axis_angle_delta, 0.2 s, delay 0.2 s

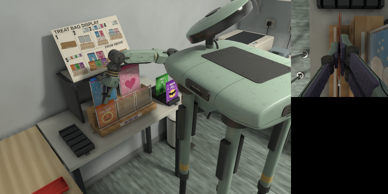R 532 358 195, -8 41 -91, 98 21 1, 1. Base. Camera -517 619 862, 77 -37 -53, -46 -88 -6

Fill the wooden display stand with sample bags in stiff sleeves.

position: 0.0 0.0 0.0; gripper: 1.6
